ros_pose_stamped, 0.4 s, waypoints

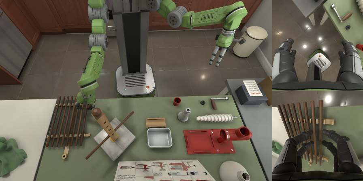R 567 -346 74, -2 -37 -93, 7 93 -37, 22, tips 18 -19 147, 18 19 147, -18 19 147, -18 -19 146. L 402 488 210, 15 13 -98, 71 -71 2, 126, tips 18 74 147, 18 -74 147, -18 -74 147, -18 74 147. Base. Camera 953 -60 854, -50 4 -86, 11 99 -2
right_pose: {position: {x: 0.5675, y: -0.3465, z: 0.0740}, orientation: {x: -0.037, y: -0.981, z: 0.189, w: 0.005}}
right_gripper: {position: 0.0219}
right_thumb: {thumb_x: 0.0185, thumb_y: -0.0190, thumb_z: 0.1469}
right_index: {index_x: 0.0184, index_y: 0.0190, index_z: 0.1467}
right_middle: {middle_x: -0.0184, middle_y: 0.0192, middle_z: 0.1470}
right_ring: {ring_x: -0.0184, ring_y: -0.0192, ring_z: 0.1464}
left_pose: {position: {x: 0.4018, y: 0.4883, z: 0.2103}, orientation: {x: -0.919, y: -0.381, z: -0.095, w: 0.030}}
left_gripper: {position: 0.1261}
left_thumb: {thumb_x: 0.0184, thumb_y: 0.0740, thumb_z: 0.1466}
left_index: {index_x: 0.0184, index_y: -0.0741, index_z: 0.1465}
left_middle: {middle_x: -0.0184, middle_y: -0.0741, middle_z: 0.1465}
left_ring: {ring_x: -0.0184, ring_y: 0.0741, ring_z: 0.1465}
base: {forward: 0.0000, left: 0.0000, turn_left: 0.000}

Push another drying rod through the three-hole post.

right_pose: {position: {x: 0.5691, y: -0.3485, z: 0.0275}, orientation: {x: -0.037, y: -0.981, z: 0.192, w: 0.008}}
right_gripper: {position: 0.0220}
right_middle: {middle_x: -0.0184, middle_y: 0.0195, middle_z: 0.1470}
right_ring: {ring_x: -0.0184, ring_y: -0.0191, ring_z: 0.1463}
left_pose: {position: {x: 0.4019, y: 0.4884, z: 0.2102}, orientation: {x: -0.919, y: -0.381, z: -0.095, w: 0.029}}
base: {forward: 0.0001, left: -0.0001, turn_left: 0.000}
